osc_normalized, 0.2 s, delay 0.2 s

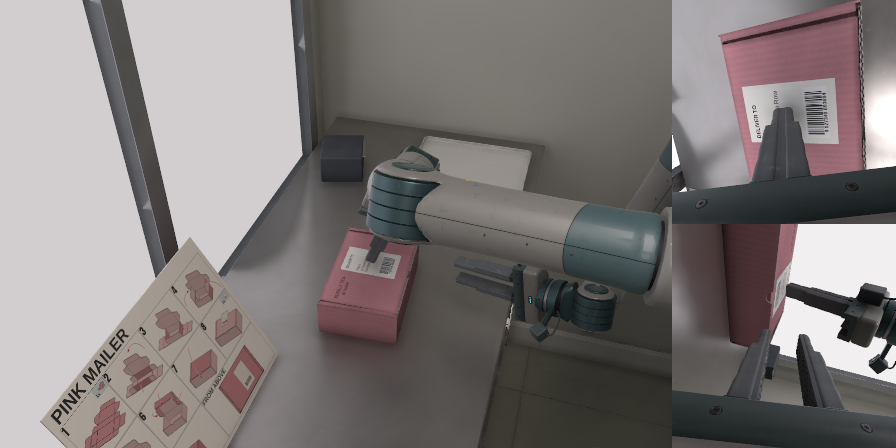R 470 -85 120, 95 -27 -15, 16 2 99, 30. L 661 -96 103, 35 -7 -93, -93 -9 -34, 0. Base. Camera 304 963 1051, 30 -73 -61, -93 -35 -4

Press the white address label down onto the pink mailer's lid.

[-0.002, 0.000, 0.001, 0.000, 0.000, 0.000, 0.53, 0.006, -0.001, -0.068, 0.000, 0.000, 0.000, 1.00, 0.000, 0.000, 0.000]
